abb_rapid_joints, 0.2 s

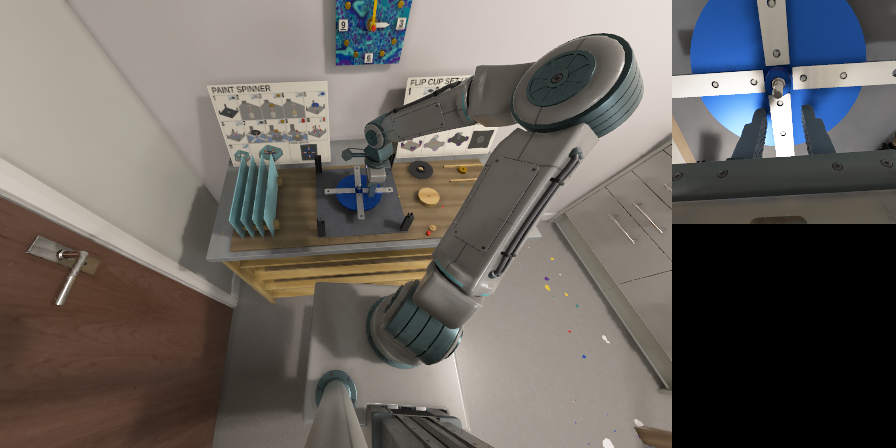R joints 36 37 56 118 -42 48 -50, 491 61 68, 0 0 -100, 100 9 0, 35. Torso joints 514. Base. Camera -9 153 660, 51 3 -86, 5 -100 0
MoveAbsJ [36.0,36.9,56.1,118.0,-42.3,47.9,-49.6], vmax, fine, tool0;
g_MoveTo 35.1;
Set_torso [514.3];
Set_base [0.0,0.0,0.0];

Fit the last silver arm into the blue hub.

MoveAbsJ [37.2,35.8,57.6,117.6,-40.8,49.2,-50.9], vmax, fine, tool0;
g_MoveTo 35.2;
Set_base [0.2,0.0,0.0];
